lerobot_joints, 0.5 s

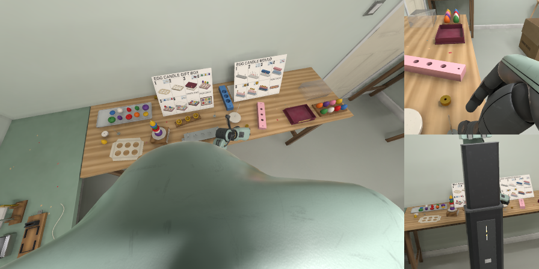R joints 35 -5 104 -34 -63 95, 454 -367 900, 53 -22 -82, -38 -93 0, 7, tips 20 37 148, 21 74 150, 8 53 90, -14 48 80. Torso joints 755. Base. Camera 90 -15 1714, 43 -10 -90, -23 -97 0
{"j1.pos": 34.7, "j2.pos": -4.8, "j3.pos": 104.0, "j4.pos": -33.5, "j5.pos": -62.6, "j6.pos": 95.2, "grip.pos": 6, "thumb_x.pos": 19.6, "thumb_y.pos": 37.4, "thumb_z.pos": 148.5, "index_x.pos": 21.1, "index_y.pos": 74.3, "index_z.pos": 149.7, "middle_x.pos": 7.8, "middle_y.pos": 52.7, "middle_z.pos": 89.8, "ring_x.pos": -13.7, "ring_y.pos": 48.3, "ring_z.pos": 80.0, "t1.pos": 755.0, "forward.pos": 0.0, "left.pos": 0.0, "turn_left.pos": 0.0}

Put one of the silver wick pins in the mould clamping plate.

{"j1.pos": 34.1, "j2.pos": -0.4, "j3.pos": 95.1, "j4.pos": -35.3, "j5.pos": -59.1, "j6.pos": 98.7, "grip.pos": 6, "thumb_x.pos": 19.5, "thumb_y.pos": 37.3, "thumb_z.pos": 148.5, "index_x.pos": 21.0, "index_y.pos": 74.6, "index_z.pos": 149.7, "middle_x.pos": 7.8, "middle_y.pos": 53.1, "middle_z.pos": 89.5, "ring_x.pos": -13.7, "ring_y.pos": 47.7, "ring_z.pos": 79.6, "t1.pos": 755.0, "forward.pos": 0.0, "left.pos": 0.0, "turn_left.pos": 0.0}
